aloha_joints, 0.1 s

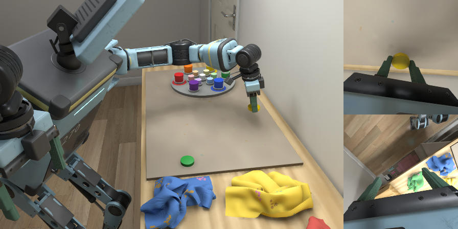R joints 40 119 23 112 130 -104 32, 342 -403 1125, 0 0 -100, 0 100 0, 110. L joints 115 45 -73 73 75 -92 38, 652 369 885, 17 4 -98, -22 98 0, 46. Torso joints 333. Base. Camera 700 -668 1484, -30 79 -53, 95 32 -6
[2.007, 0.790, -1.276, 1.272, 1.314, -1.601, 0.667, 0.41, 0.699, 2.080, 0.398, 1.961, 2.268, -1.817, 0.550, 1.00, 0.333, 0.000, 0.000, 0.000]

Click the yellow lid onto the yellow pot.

[1.983, 0.921, -1.246, 1.359, 1.333, -1.614, 0.636, 0.33, 0.699, 2.080, 0.398, 1.962, 2.268, -1.817, 0.550, 1.00, 0.333, 0.000, 0.000, 0.000]
